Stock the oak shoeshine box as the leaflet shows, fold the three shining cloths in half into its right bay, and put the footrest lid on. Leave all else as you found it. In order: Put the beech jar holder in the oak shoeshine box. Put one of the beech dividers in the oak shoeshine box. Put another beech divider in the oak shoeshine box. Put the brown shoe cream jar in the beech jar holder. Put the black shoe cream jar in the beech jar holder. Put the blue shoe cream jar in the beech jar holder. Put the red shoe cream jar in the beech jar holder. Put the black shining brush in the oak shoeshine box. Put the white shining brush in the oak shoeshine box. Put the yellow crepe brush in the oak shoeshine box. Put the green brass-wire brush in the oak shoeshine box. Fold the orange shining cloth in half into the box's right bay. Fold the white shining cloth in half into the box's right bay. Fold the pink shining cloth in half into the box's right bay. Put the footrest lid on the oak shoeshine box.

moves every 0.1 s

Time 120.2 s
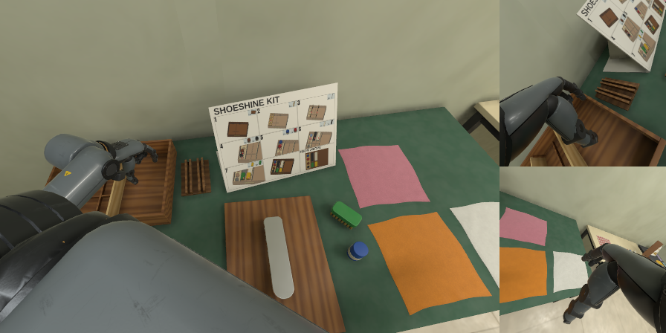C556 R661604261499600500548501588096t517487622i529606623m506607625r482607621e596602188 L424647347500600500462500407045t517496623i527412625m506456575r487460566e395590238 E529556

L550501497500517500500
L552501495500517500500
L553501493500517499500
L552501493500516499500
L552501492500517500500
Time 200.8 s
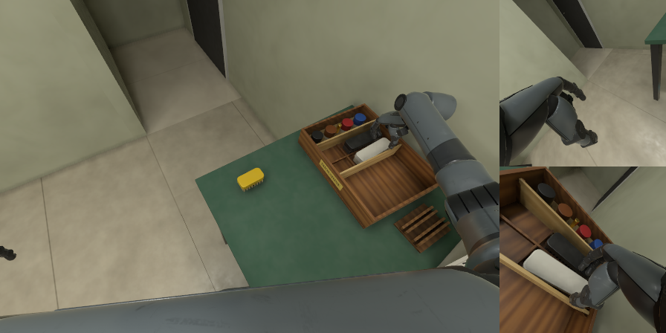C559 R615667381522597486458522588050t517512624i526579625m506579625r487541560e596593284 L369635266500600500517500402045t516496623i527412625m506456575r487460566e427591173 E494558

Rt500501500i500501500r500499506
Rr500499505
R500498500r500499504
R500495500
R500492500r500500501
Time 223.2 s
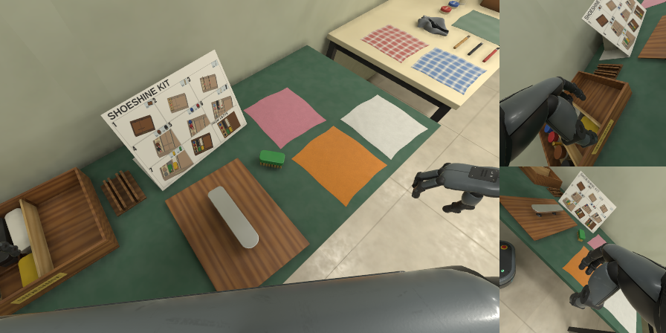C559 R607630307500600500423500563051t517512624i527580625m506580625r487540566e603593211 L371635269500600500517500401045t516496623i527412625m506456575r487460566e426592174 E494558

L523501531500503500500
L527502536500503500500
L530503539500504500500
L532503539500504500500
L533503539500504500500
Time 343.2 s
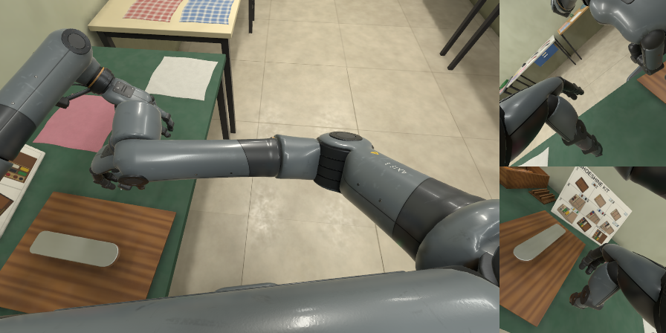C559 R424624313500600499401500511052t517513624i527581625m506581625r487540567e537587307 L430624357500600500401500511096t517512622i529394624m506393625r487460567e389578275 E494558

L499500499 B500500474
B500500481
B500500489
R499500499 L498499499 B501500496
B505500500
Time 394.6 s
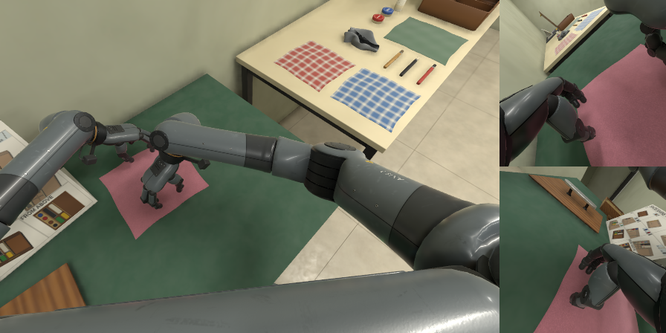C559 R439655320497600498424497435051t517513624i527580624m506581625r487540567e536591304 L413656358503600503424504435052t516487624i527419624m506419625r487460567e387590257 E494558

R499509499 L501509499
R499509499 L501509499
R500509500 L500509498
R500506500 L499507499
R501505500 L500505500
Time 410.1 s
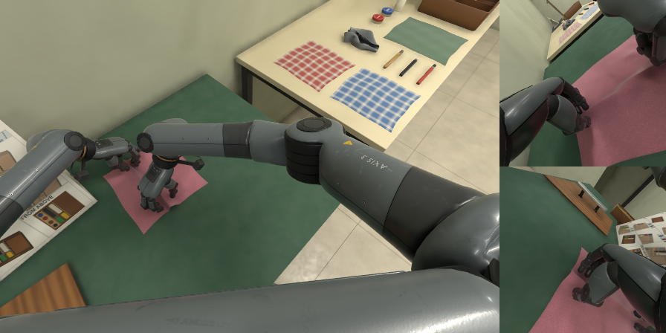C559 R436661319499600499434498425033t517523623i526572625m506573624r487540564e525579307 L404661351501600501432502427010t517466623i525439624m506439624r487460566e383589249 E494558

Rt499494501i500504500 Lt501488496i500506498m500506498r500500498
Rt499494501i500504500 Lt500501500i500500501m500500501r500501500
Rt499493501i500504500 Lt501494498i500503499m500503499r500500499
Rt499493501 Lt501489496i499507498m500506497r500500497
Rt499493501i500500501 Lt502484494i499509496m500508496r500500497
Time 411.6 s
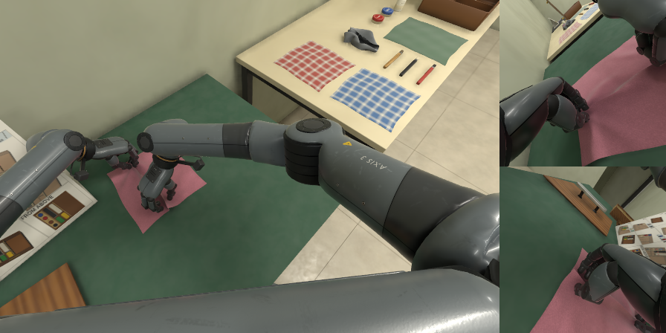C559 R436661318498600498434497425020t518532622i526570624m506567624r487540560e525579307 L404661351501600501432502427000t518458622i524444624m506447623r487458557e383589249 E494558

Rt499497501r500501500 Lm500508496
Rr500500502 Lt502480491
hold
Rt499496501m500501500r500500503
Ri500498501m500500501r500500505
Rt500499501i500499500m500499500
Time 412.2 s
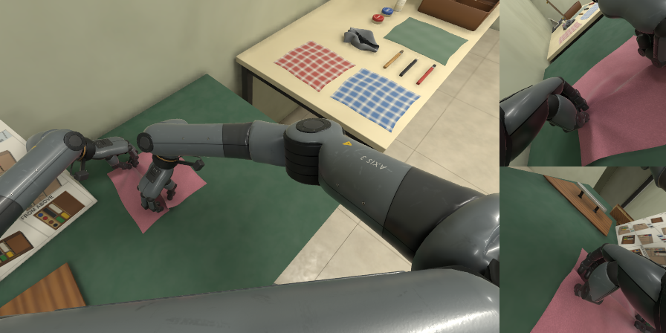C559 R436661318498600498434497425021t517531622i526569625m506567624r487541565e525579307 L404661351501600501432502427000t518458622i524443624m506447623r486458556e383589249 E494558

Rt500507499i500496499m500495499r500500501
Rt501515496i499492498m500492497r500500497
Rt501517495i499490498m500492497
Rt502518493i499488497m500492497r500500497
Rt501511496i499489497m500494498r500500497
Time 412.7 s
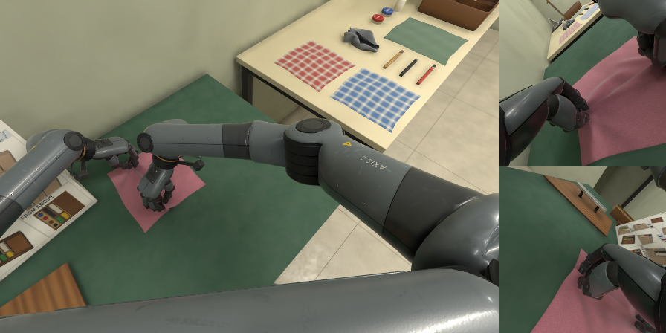C559 R436661318498600498434497425000t518547618i525563623m506558621r487541562e525579307 L404661351501600501432502427000t518458622i524443624m506447623r486458556e384589249 E494558

Rt501508497i499490498m500494499
Rt501508497i499491498r500500497
Rt501509497i499490498m500493498
Rt501510496i499489497m500492497r500501497
Rt501511496
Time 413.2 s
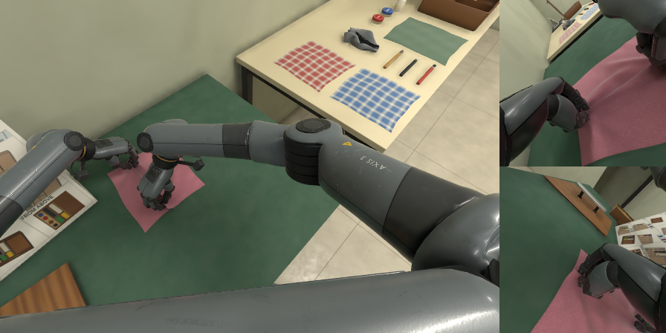C559 R436661318498600498434497425000t518547619i525561624m506557623r487541558e525579307 L404661351501600501432502427000t518458622i524443624m506447623r486458556e384589249 E494558

Rt501512495i499489496m500491497 L500501501
R502504502r500501499
Ri499488496m500491496
Rt501512494m500491496
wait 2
R502503502
R502502502 L500499501
R502500502t501513494i499487496 L500498501
R501497502 L500496500
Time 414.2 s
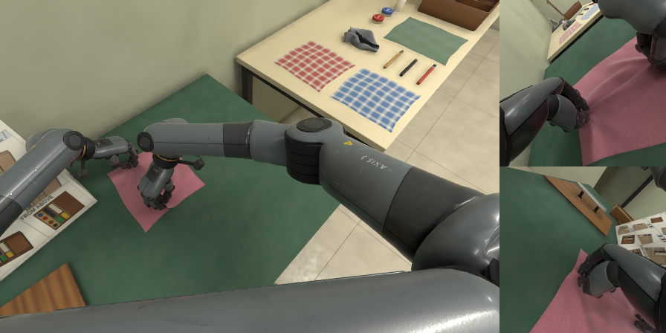C559 R436661319498600498434498425000t518547620i525561624m506556623r486543557e525579307 L404660351501600501432502427000t518458622i524443624m506447623r486458556e384589248 E494558

R501493501m500490496 L500494500
R500490499 L500492500
R500489499m500490495 L501491499i499514495
R500488499t502515493i499487495 L501489499
R500486500 L500487500
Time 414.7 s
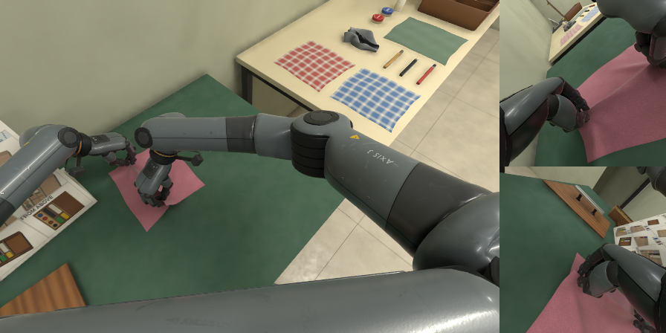C559 R436655318499600499434498425000t518547620i525560624m506555624r486543557e527577309 L404655350501600501432502427000t518458622i524444625m506448623r486458556e382587247 E494558

R500483501 L500484500m500508496
R500480500 L500481500
R500478499e506487508 L501479500
R499476499500500499500 L501477500499500501500
R500475500 L500475500
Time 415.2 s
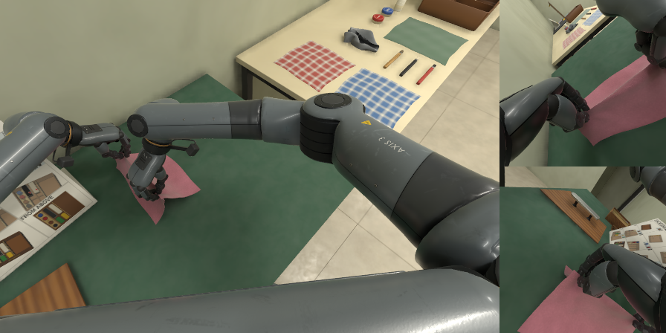C559 R436644318499600499434499425000t518547620i525560624m506555624r486543557e530572313 L404645350501600501432501427000t518458622i524444625m506448623r486458556e379583246 E494558

R500473500 L500474500
R500473500500500500500 L501474499
R500473500 L501474499
R500474499 L501474500
R500476500501500499500 L500476500
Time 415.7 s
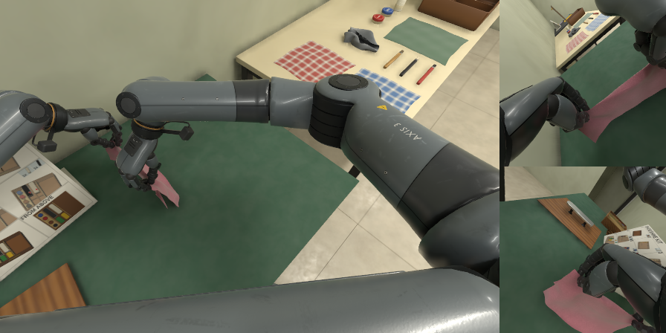C559 R436630319500600499434499425000t518547620i525560624m506555623r486543557e534566316 L404631350500600501432501427000t518458622i524444625m506448623r486458556e377577246 E494558

R499478500e502486504 L500478500
R499480500500501500500e503487504 L501480500499501500500
R500482500500503500500 L501482501499503501500
R500484500500506500500 L503484503500506501500
R501485501500508500500 L506485505500508500500
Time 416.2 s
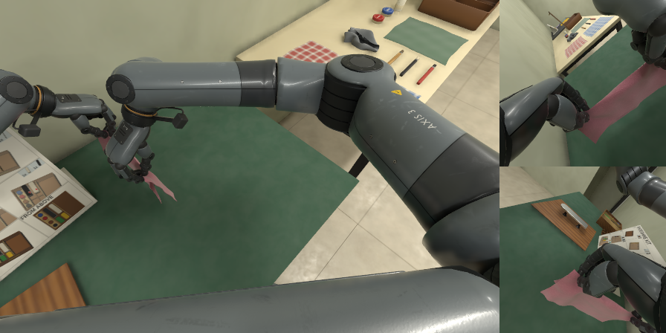C559 R436620319500600501429501429000t518547620i525560624m506555623r486543557e536560318 L405621351500600500428500431000t518458622i524444625m506448623r486458556e375573247 E494558

R500485501499510500500 L509486508500509500500
R500486501499510500500 L511487510500510500500
R500487502500510500500 L513488512499510500500
R500488503500510500500 L515488513500510500500
R500489502500510500500 L516489514500510500500
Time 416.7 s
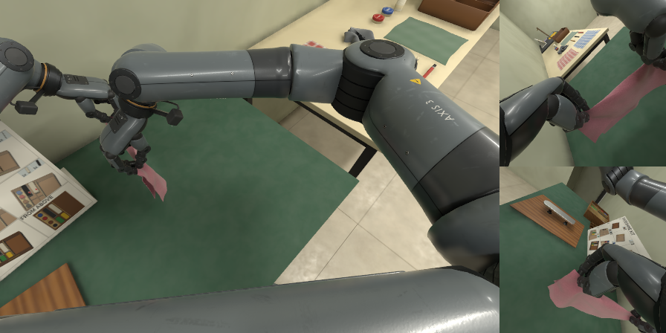C559 R436613320501600500417501444000t518547620i525560624m506555623r486543557e541555320 L412614357500600500416500445000t518458622i524444625m506448623r486458556e378573257 E494558

R501490502500510500500 L515489514500510500500
R500490502500510500500 L515490514500510500500
R500491503500510500500 L515491513500509500500
R500492503500510500500e506488502 L514493511500509500500
R500493503500510501500e507488502 L512493509500510500500
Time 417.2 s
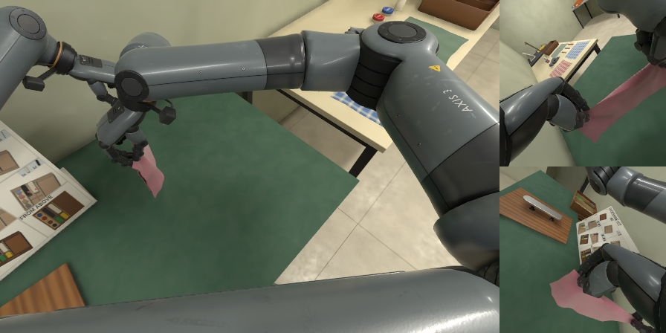C559 R436608321501600500408501460000t518547620i525560624m506555623r486543557e545550321 L420609364500600500408499461000t518458622i524444625m506448623r486458556e383573270 E494558

R500493503500510501500e506492501 L512493509500510500500e510495518
R500493504500511500500 L513493509500510500500
R499493504500510500500 L514494509501510500500
R499495504500510500500 L514495508500510500500
R499495504500510500500 L513494508500509500500
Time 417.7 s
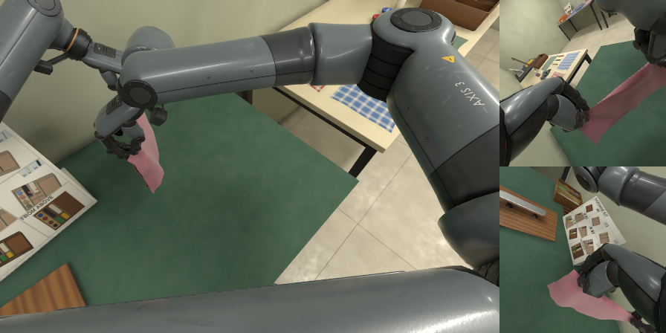C559 R435605323501600500402501479000t518547620i525560624m506555623r486543557e547547321 L427606369500600500402500479000t518458622i524444625m506448623r486458556e389571280 E494558

R499496505500510500500 L513495508500509500500
R499496505500509500500 L512496507500509500500
R499496504500508500500 L511497506500508500500
R499498503500507500500 L509498505500506500500
R500499502500505500500 L506499503500505500500
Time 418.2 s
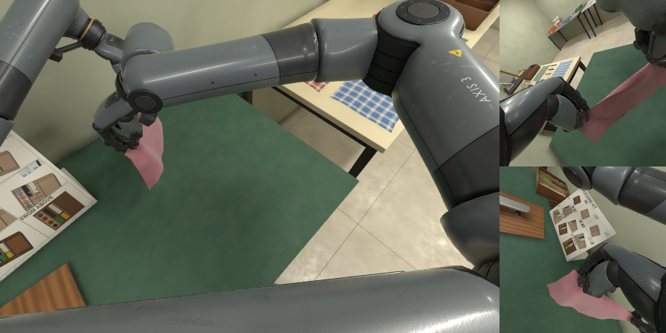C559 R435604326501600500400501494000t518547620i525560624m506555623r486543557e548544321 L432604372500600500400500494000t518458622i524444625m506448623r486458556e395570287 E494558

L503499502
hold
hold
L500500499
hold
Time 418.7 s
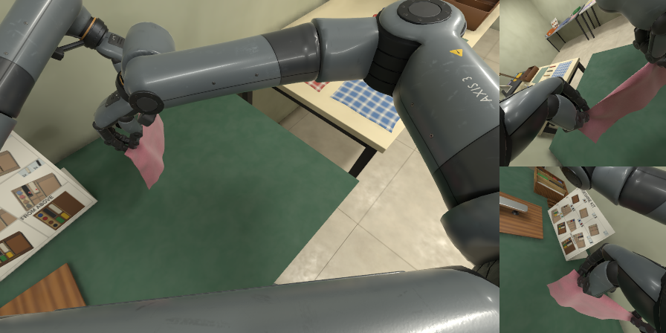C559 R435604326501600500400501495000t518547620i525560624m506555623r486543557e548544321 L433604372500600500400500495000t518458622i524444625m506448623r486458556e396569288 E494558

hold
hold
hold
hold
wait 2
B498500499
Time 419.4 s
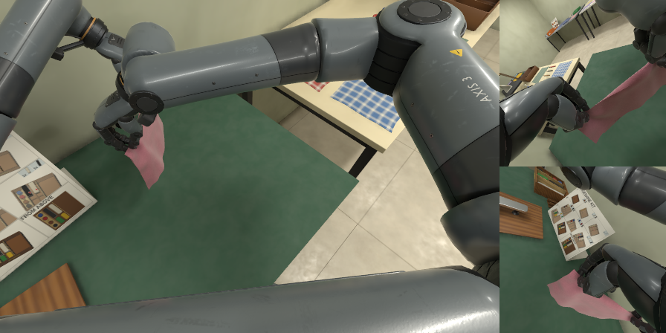C559 R435604326501600500400501495000t518547620i525560624m506555623r486543557e548544321 L433604372500600500400500495000t518458622i524444625m506448623r486458556e396569288 E494558

B493500497
B487500493
B480500490
B473500486
B467501484
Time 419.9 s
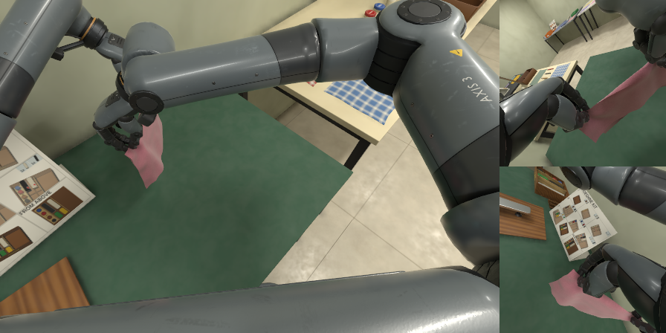C559 R435604326501600499400501495000t518547620i525560624m506555623r486543557e548544320 L433605372500600499400500495000t518458622i524444625m506448623r486458556e397569288 E494558

B461501480
B455501479
L501499499 B450501478
B445501475
B441502472
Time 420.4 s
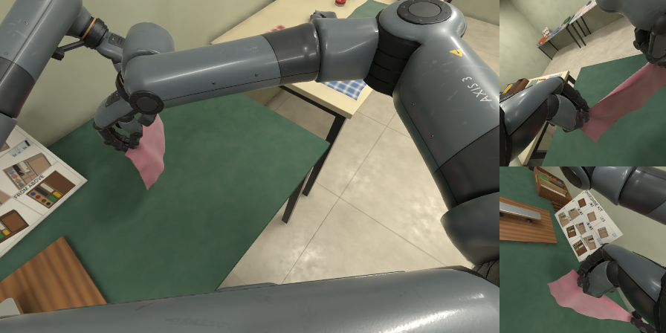C559 R435604326501600499400501495000t518547620i525560624m506555623r486543557e548544321 L433605372500600499400500495000t518458622i524444625m506448623r486458556e397569288 E494558

L501499499 B437502470
B433502468
B431502469
B429502467
B427502466
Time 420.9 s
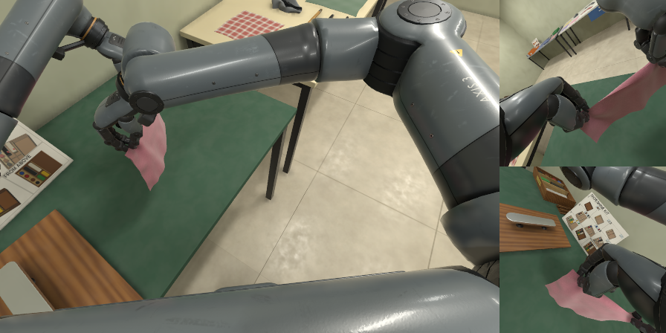C559 R435604326500600500400500495000t518547620i525560624m506555623r486543557e548544321 L433604372500600500400500495000t518458622i524444625m506448623r486458556e396569288 E494558

R500500500 B426503465
B426503465
B426503466
B428502468
B429502468
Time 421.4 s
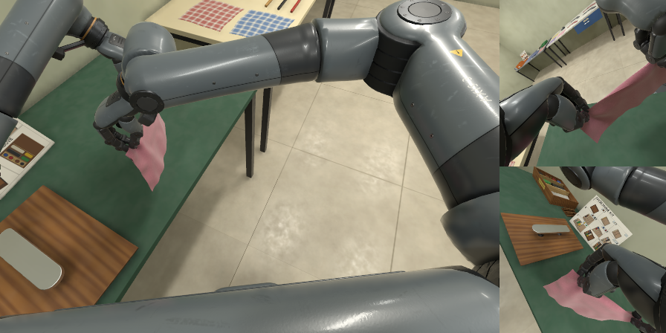C559 R435604326500600500400500495000t518547620i525560624m506555623r486543557e548544321 L433604372500600500400500495000t518458622i524444625m506448623r486458556e396569288 E494558

B432502468
B434502468
B438502471
B442502474
B447502476
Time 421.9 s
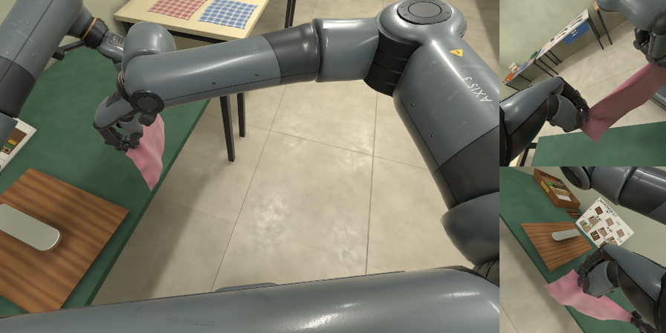C559 R435603326500600500400500495000t518547620i525560624m506555623r486543557e548544321 L433604372500600500400500495000t518458622i524444625m506448623r486458556e396569289 E494558

B452501478
L499501501 B457501481
B462501483
R499500500 L499500501 B469501485
B475501489
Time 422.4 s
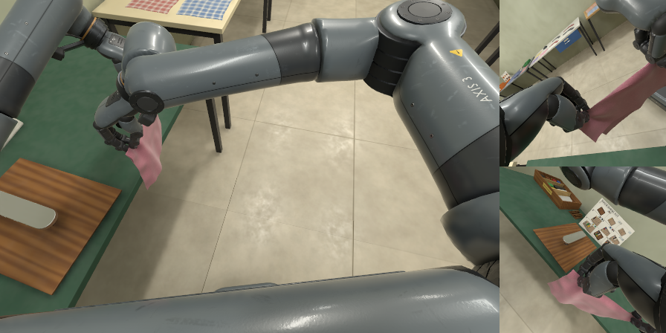C558 R435603326500600500400500495000t518547620i525560624m506555623r486543557e548544322 L433604372500600500400500495000t518458622i524444625m506448623r486458556e396569289 E494558

B482501493
B488500496
hold
B499500502
B500500508
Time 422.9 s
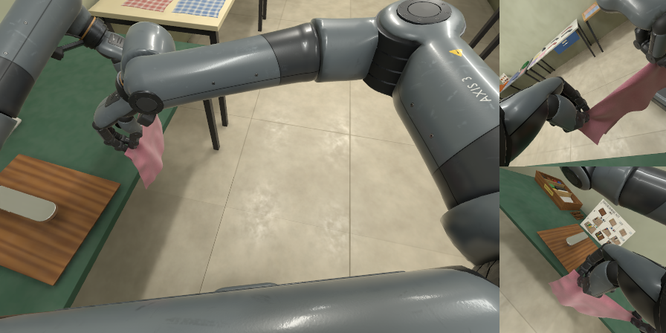C559 R435603326501600500400501495000t518547620i525560624m506555623r486543557e548544321 L433604372500600500400500495000t518458622i524444625m506448623r486458556e397569289 E494558

B500500518
B500500528
L498500498 B500500537
R498500498 L497500498 B500500544
B500500551
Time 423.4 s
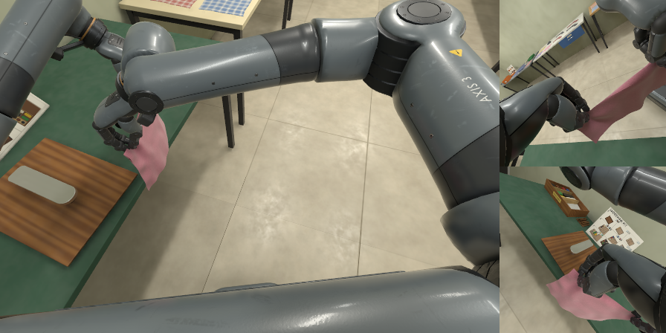C559 R435604326500600500400500495000t518547620i525560624m506555623r486543557e548544321 L432604372500600500400500495000t518458622i524444625m506448623r486458556e396569288 E494558

B500500558
B500500564
R499499499 B500500569
L499500499 B500500574
B500500579
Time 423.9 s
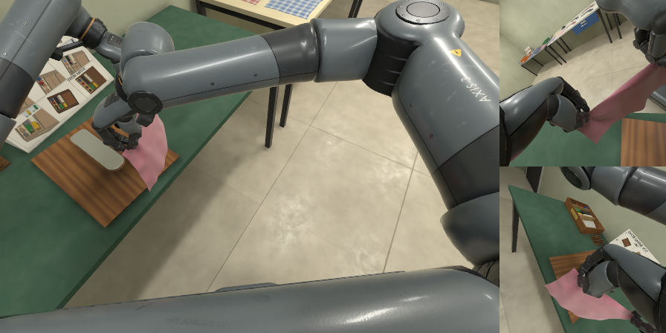C559 R434603326501600500400500495000t518547620i525560624m506555623r486543557e548544321 L432604372500600500400500495000t518458622i524444625m506448623r486458556e396569288 E494558

B500500581
R500500499 L500499499 B500500583
L500499499 B500500585
B500500585
B499500584
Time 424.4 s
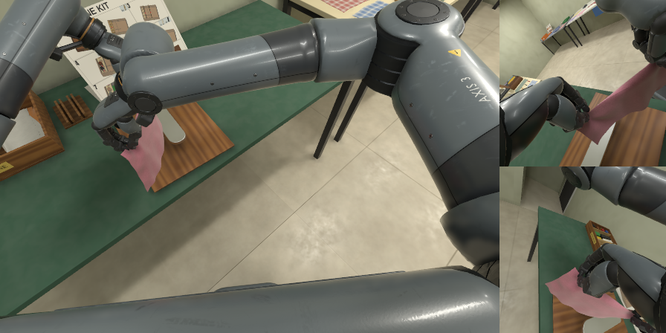C559 R434604326501600500400501495000t518547620i525560624m506555623r486543557e548544321 L432604372500600500400500495000t518458622i524444625m506448623r486458556e396569288 E494558

B499501582
B500501581
B500501578
B500501573
B500501567
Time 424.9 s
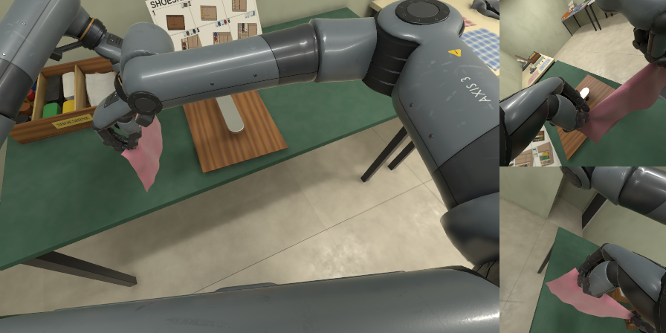C559 R434604326501600500400501495000t518547620i525560624m506555623r486543557e548544321 L432604372500600500400500495000t518458622i524444625m506448623r486458556e396569288 E494558

L501499500 B500501562
B499501555
L502499500 B499501548
B500501541
B500501533
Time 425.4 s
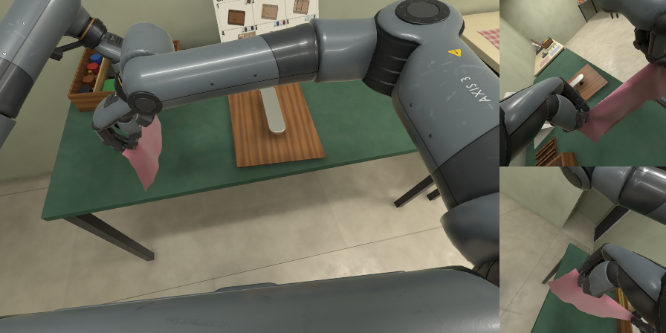C559 R434604326501600500400501495000t518547620i525560624m506555623r486543557e548544321 L432604372500600500400500495000t517458622i524444625m506448623r486458556e396569288 E494558

R501500501 L501500501 B500501524
R502500501 B499501516
L503500501 B500501508
R502499500 B502501502
L501500500 B508501499
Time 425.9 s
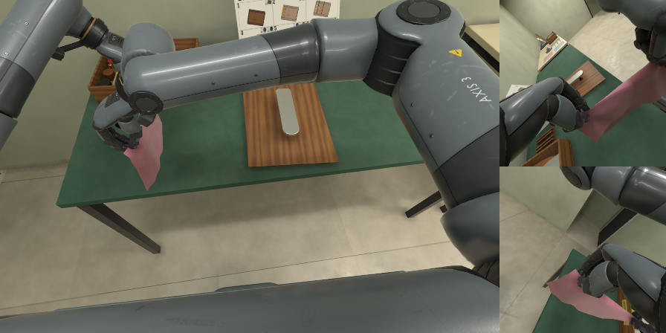C558 R435603326501600500400501495000t518547620i525560624m506555623r486543557e548544322 L433604372500600500400500495000t517458622i524444625m506448623r486458556e397569289 E494558

B516501498
B525500496
R499502503 B532500493
B539500491
B545500492
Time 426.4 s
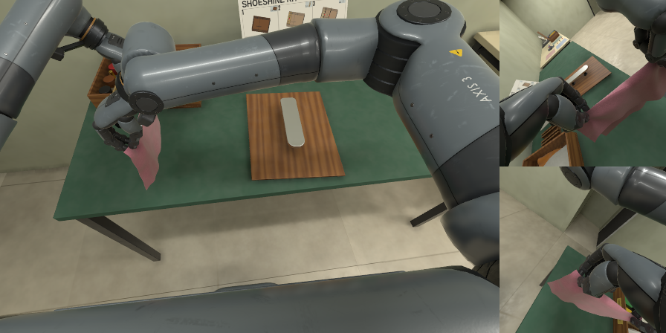C559 R435604326501600500400501495000t518547620i525560624m506555623r486543557e548544321 L433604372500600500400500495000t517458622i524444625m506448623r486458556e397569288 E494558

B551499492
B555499492
B560499493
B563499494
L500500501 B565498494
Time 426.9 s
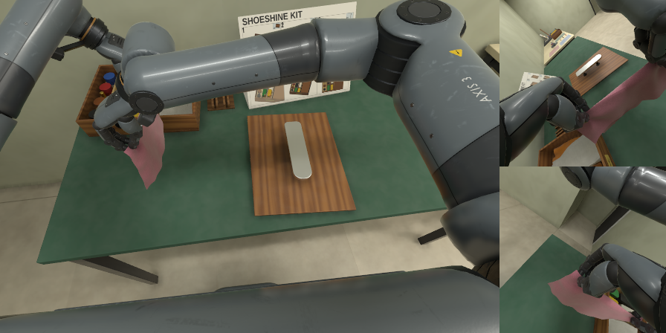C559 R435604326501600500400501495000t518547620i525560624m506555623r486543557e548544321 L433604372500600500400500495000t517458622i524444625m506448623r486458556e396569288 E494558

B565498495
B566498497
B566498500
B563499500
B560499501
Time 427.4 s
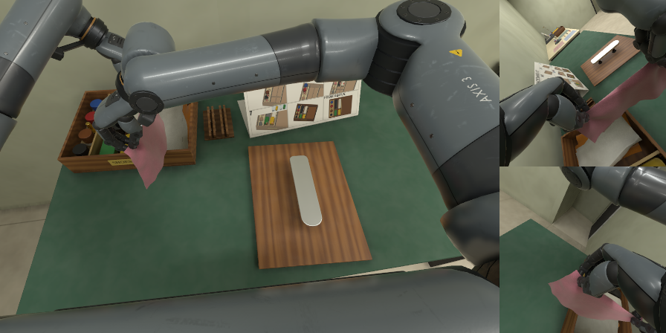C559 R435604326501600500400501495000t518547620i525560624m506555623r486543557e548544321 L433604372500600500400500495000t517458622i524444625m506448623r486458556e396569288 E494558

B556499501
B552499501
B547499502
B541499502
B534499502
